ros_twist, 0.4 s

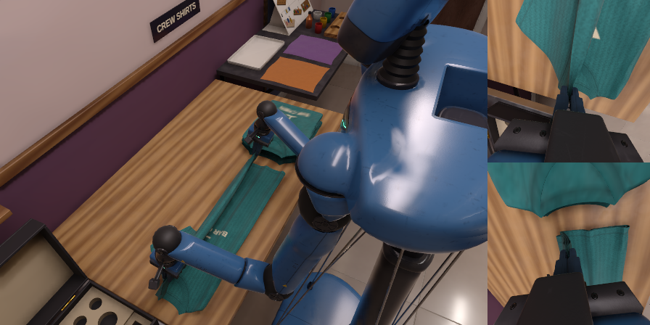R 492 -298 103, 19 0 -98, -98 0 -19, 5. L 491 319 103, 19 0 -98, -98 0 -19, 7. Base. Camera -8 702 1144, 35 -62 -70, -89 -46 -3

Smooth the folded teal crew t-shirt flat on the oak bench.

right_twist: {linear: {x: -0.051, y: 0.002, z: 0.010}, angular: {x: 0.00, y: -0.10, z: 0.00}}
right_gripper: {position: 0.006}
left_twist: {linear: {x: -0.051, y: 0.001, z: 0.010}, angular: {x: 0.00, y: -0.10, z: 0.00}}
left_gripper: {position: 0.006}
cmd_vel: {linear: {x: 0.000, y: 0.000}, angular: {z: 0.000}}
